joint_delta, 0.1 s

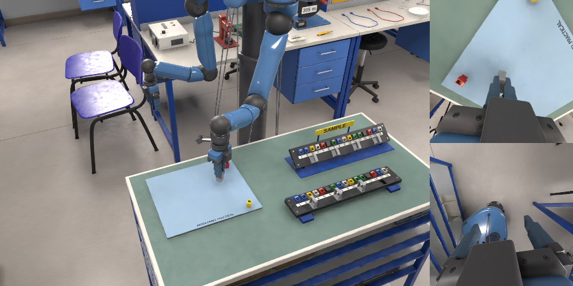R joints 44 -13 124 0 -111 -19, 271 -400 -7, 0 0 -100, -42 -91 0, 94. L joints 4 30 83 0 -110 83, 612 250 74, 5 0 -100, 100 -6 5, 11. Torso joints 697. Base. Camera 1577 903 1148, -64 -45 -62, -55 83 -3

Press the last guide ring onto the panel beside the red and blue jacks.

R500500500500500500500 L569462572497490400489 B500500500
